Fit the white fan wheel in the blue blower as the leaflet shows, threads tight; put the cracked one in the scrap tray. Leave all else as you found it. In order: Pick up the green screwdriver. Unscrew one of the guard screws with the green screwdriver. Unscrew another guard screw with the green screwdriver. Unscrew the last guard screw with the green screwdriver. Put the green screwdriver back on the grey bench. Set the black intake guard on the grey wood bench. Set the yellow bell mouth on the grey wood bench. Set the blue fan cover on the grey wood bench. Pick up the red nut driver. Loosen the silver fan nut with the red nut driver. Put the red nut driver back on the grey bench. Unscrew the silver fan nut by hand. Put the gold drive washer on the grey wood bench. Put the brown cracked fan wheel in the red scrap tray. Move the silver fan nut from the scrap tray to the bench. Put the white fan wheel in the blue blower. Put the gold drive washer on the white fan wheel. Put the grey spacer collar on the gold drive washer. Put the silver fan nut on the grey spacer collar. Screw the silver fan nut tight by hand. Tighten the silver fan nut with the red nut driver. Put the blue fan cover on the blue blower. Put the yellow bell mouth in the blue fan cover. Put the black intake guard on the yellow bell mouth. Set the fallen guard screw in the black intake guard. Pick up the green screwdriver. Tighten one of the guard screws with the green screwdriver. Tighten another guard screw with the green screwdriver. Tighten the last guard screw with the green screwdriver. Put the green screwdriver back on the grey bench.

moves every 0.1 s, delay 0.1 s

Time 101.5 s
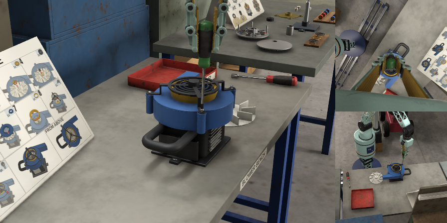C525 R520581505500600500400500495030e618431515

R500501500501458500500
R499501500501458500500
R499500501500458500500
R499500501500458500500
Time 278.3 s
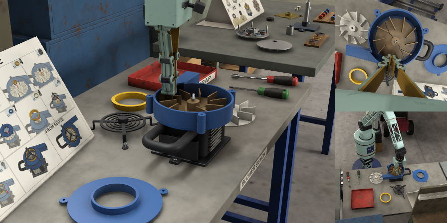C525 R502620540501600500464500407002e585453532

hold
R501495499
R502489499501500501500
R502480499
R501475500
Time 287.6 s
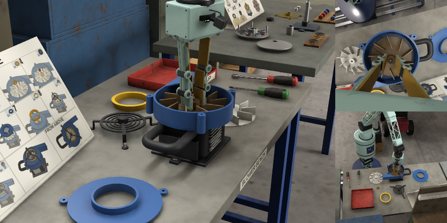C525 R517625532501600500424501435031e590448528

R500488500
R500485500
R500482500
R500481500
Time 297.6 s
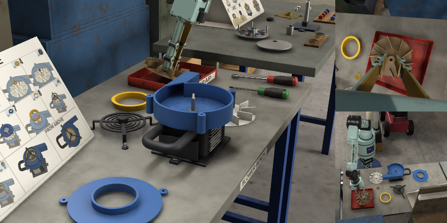C525 R505644653470595490541522589031e593477608

R492510497506500485500
R495510498505500486500
R496509499505500488500
R497508499504500490500
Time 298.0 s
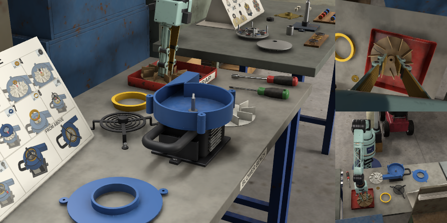C525 R502648652490599496544508589031e582484603

R498507499503500492500
R499505499502500495500
R499504500
R500503500
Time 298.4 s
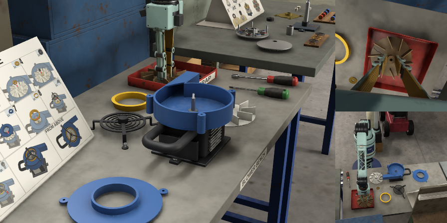C525 R501650652500600499545501589031e576490601

hold
hold
R500501499500500500500
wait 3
R501501500500500500513
hold
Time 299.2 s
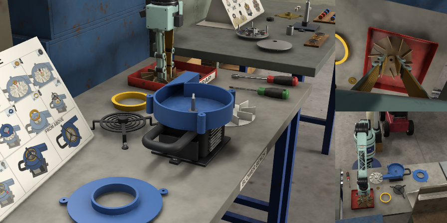C525 R501651652500600500545500589031e576491600

hold
hold
hold
hold
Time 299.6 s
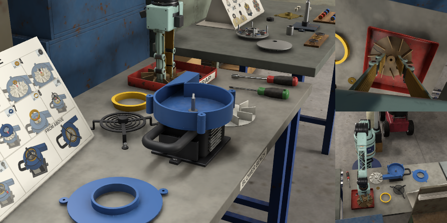C525 R501651652500600500545500589044e576491600

R499494500
R500484500
R500480500
R500486500
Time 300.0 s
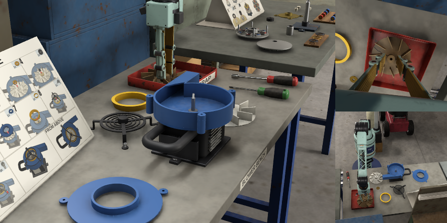C525 R501647652500600500545500589044e576489600

R501492501500494500480
R506489503500484499500
R510487505500474500500
R513493507500467500500
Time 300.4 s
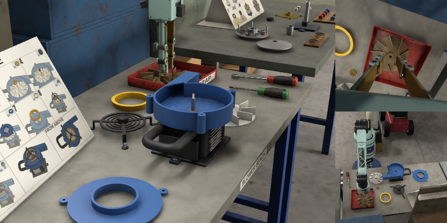C525 R502642652500600500531500595036e579486599

R514499507500464500500
R514501507500463499500
R514500507500463499500
R514500507500462499500
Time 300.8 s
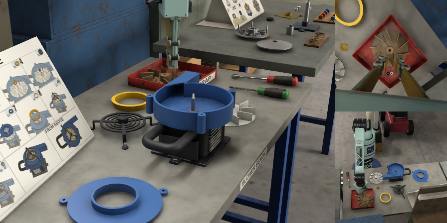C525 R508641655500600500479500598024e582483600

R514500507500462500500
R514500507500462500500
R515499507500463499500
R514500507500463499500
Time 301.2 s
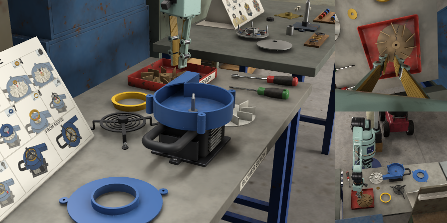C525 R514641658499600500431499572024e585481602

R514501507500462500500
R514500507500462500500
R515500507500462499500
R514499507500463499500
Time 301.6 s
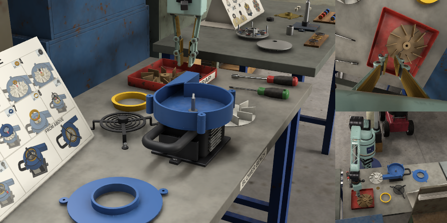C525 R520641661499600500403499525024e589479604

R514500507500463500500
R514500507500463500500
R513500506500466500500
R510500506500473499500
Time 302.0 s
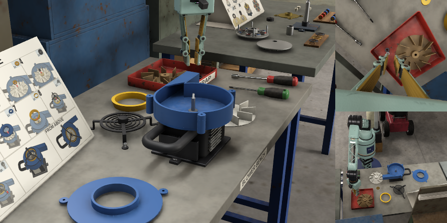C525 R526641663499600500404499472024e592477606

R507499503500483499500
hold
R501500500500499500500
R500501500500500500500
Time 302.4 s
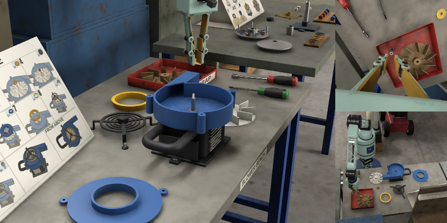C525 R528641665500600500412500452024e593476607

R500501500
hold
hold
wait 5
R500512500
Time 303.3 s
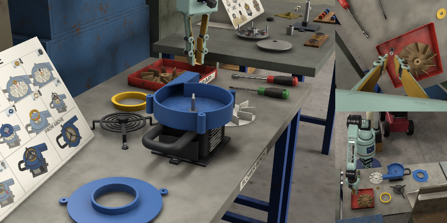C525 R528641665500600500412500452024e593477607

R500523500
R499527500
R500519499
R500513500
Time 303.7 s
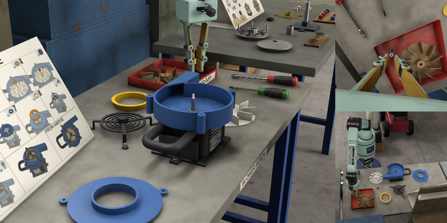C525 R528649665500600499412500452024e591481609

R500510500
hold
hold
R500500500
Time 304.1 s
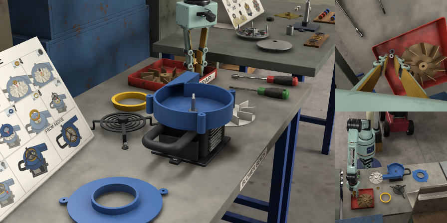C525 R528653664500600500412500452024e590483610

R500500500500500500486
hold
R500500500
hold
hold
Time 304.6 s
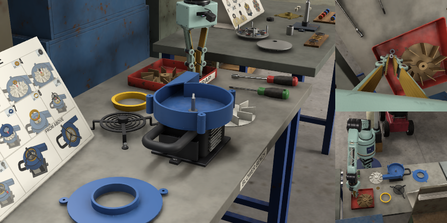C525 R528653664500600500412500452014e590483610

R500500500500500500495
hold
R499500501
R499500502
R499499502
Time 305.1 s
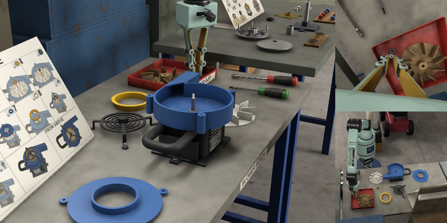C525 R528653665500600500412500452014e590483610

R499499503
R499497502
R499495502
R499492501
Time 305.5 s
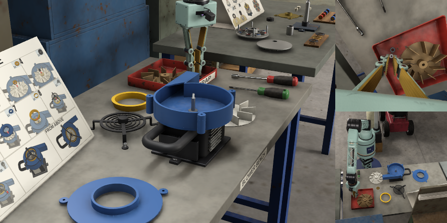C525 R528652666500600499412500452014e590484611

R500491500
hold
hold
hold
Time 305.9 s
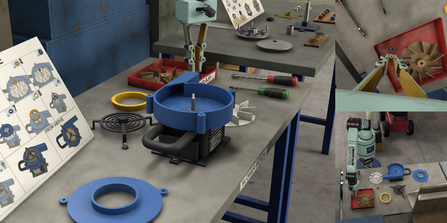C525 R528649666500600500412500452014e591482610

hold
hold
R500486500501509500500
R503474499501518500500
R509472492500524500500
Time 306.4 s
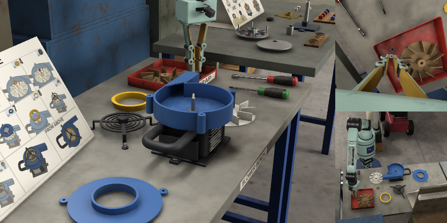C525 R527648666500600500410500456014e591481609

R516483485499527500500
R521492478499530499500
R523495475499530499500
R524500473499530499500
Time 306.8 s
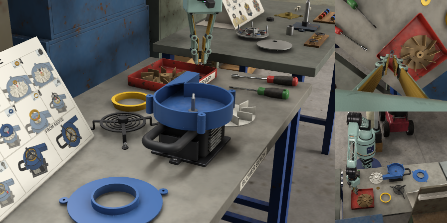C525 R533639660499600501400499493014e597471604

R525499473499529499500
R525499473499529499500
R524499473498529499500
R524500473498530499500
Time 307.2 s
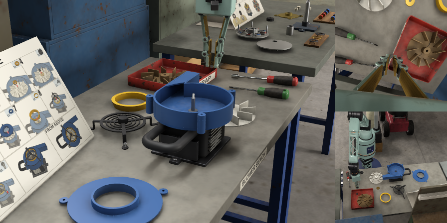C525 R543639649499600501407498536014e601463599

R524499474499530499500
R524499474499529498500
R523500474499529498500
R521501473499529497500
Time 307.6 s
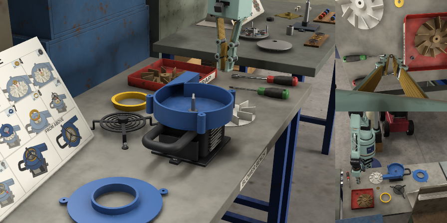C525 R553639638499600501431498572014e605457593

R519502473499529497500
R519502473499529496500
R518503473499530496500
R518503473499530496500
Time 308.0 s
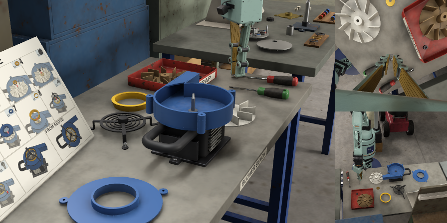C525 R561639626502600501467500594014e607453588

R518503473499529496500
R518503473499529497500
R518503473499530496500
R518503473498529495500
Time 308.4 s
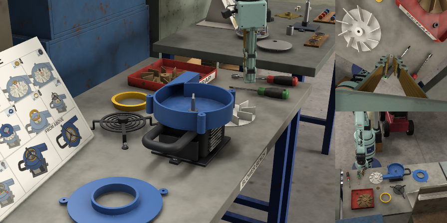C525 R568641615506600499509500600014e606451584

R516504475497527492500
R512507482493520485500
R507508490489512478500
R503509496486505474500
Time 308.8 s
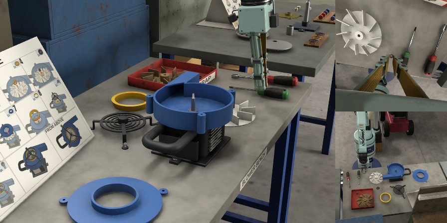C525 R575642605515599493545500589014e603452582

R501509499486501473500
R500509500487500475500
R499509500487500476500
R500508500487499477500
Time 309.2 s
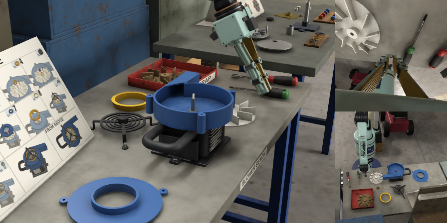C525 R576645604547584474550500587014e586472592

R500509501487499477500
R501508500487500477500
R500508500488500479500
R500507500489500482500
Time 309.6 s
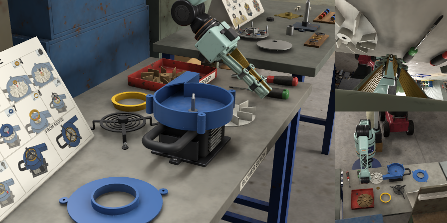C525 R575648604569561461550500587014e571498601

R500508500493499487500
R501509500496499493500
R501509500
R500509500
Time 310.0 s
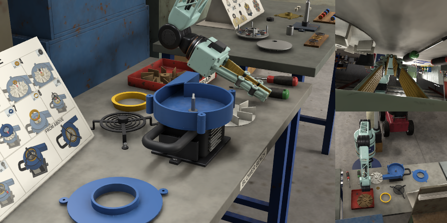C525 R575651604579542456549499587014e563516605

R500506500
R500502500
hold
hold
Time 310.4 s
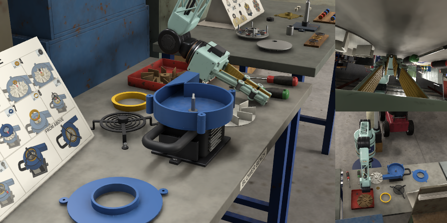C525 R576653604579542456549500587014e562519606

R500500500500500500510
R500500500500500500505
hold
hold
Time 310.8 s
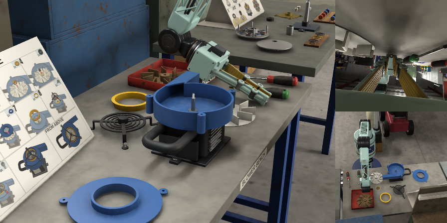C525 R576653604579542456549500587018e563518606

hold
hold
hold
hold
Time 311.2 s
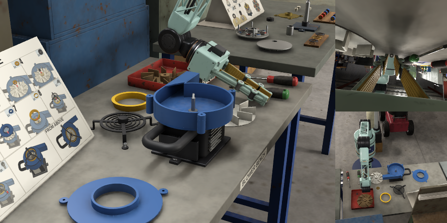C525 R576653604579542456549500587021e563518606

R500500500500500500507
hold
hold
hold
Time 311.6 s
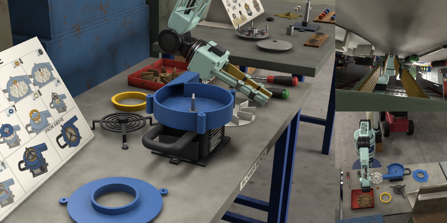C525 R576653604579542456549500587026e563518606

R500499500
R500490500501500503500
R500481500503500506500
R500482500507500513500
R500492500511500519500
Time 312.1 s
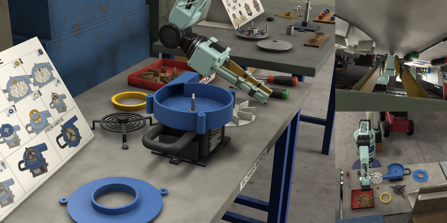C525 R576649604577546456549500587026e565512604

R501496500512501523500
R500497500513501525500
R499497501513500525500
R499496500514500525500
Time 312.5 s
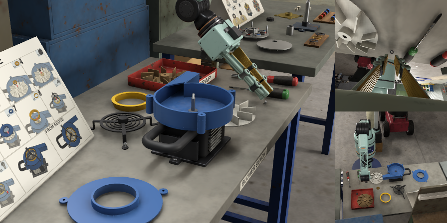C525 R576648604560572465549500587026e577487598

R499497500514500525500
R500496500514500526500
R500496500513500526500
R500495500513500525500
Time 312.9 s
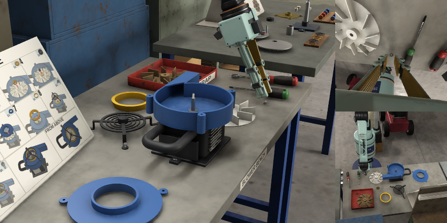C525 R576647604532593482549500587026e593463588

R499496501511500521500
R499497500509500516500
R500498501505500510500
R500499500502500504500
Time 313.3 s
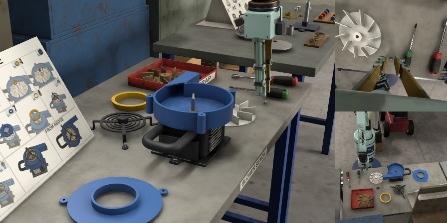C525 R576646604504600498549500587026e606450581

hold
hold
hold
hold
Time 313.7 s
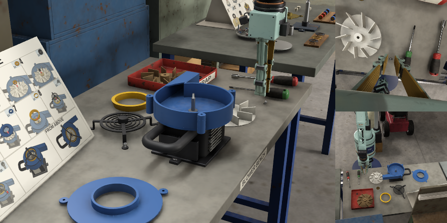C525 R576645604500600500549500587026e607449581

hold
hold
hold
R507508497500501500500
R513515494500502500500
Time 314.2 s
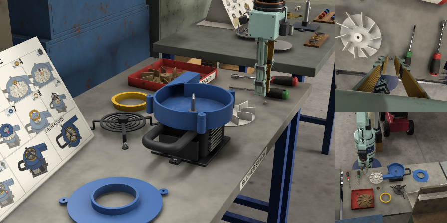C525 R576645604500600500549500587026e607449581

R513517494
R509513495500501500500
R505509497500501500500
R501507500
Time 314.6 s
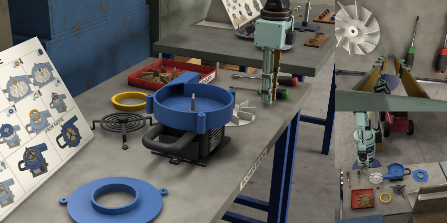C525 R580652601500600500551500586026e604453584

R500504500
R500502500
hold
R500500500500500500483
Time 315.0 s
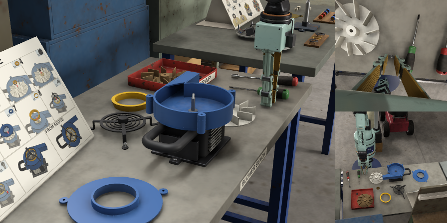C525 R581653601500600500551500586026e603454585

hold
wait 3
R500500500500500500494
R500500500500500500504
R500498500
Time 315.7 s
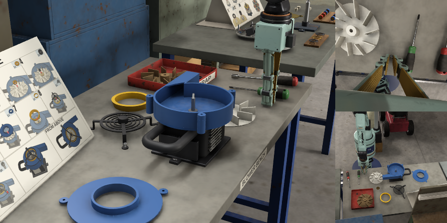C525 R581653601500600500552500586014e603454585

R500496500
R500494500
R500494500
R500496500
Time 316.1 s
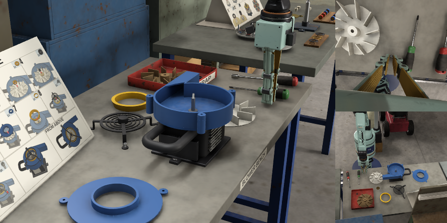C525 R581652601500600500552500586014e604453584

R500498500
hold
hold
R498500501496500493500
R497500501491500485500
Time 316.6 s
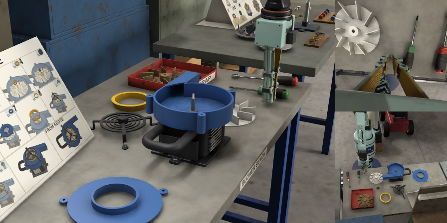C525 R581651601500600500552500586014e605452584

R496500502488499478500
R496500502487499477500
R496500503487499476500
R496500503487500475500
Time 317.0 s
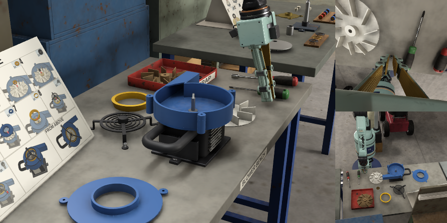C525 R579650602524596485551500586014e596460588

R496500502487500475500
R496500502487499475500
R496500502486499475500
R496500502486499475500
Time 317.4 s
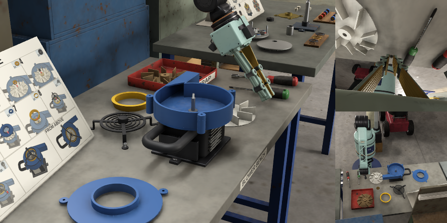C525 R578650603553579469550500586014e581480596

R497500502486499476500
R498501501488499479500
R499503501491500483500
R500505500495500489500
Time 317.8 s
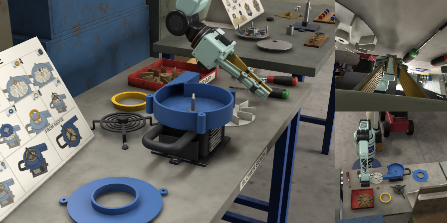C525 R576649604574552458549501587014e567506603

R500508500497500494500
R501508500
R500509500500500500510
R500506500500500501505
